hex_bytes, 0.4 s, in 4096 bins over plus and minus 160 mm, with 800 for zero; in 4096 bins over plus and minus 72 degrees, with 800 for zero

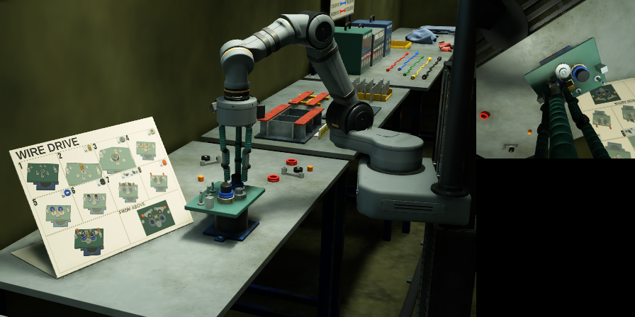R -1 556 1605, 0 100 1, -14 1 -99, 35. Base. Camera 699, 0 31 95, 100 -1 0

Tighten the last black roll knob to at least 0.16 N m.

8008008008008049ECDCA800800800
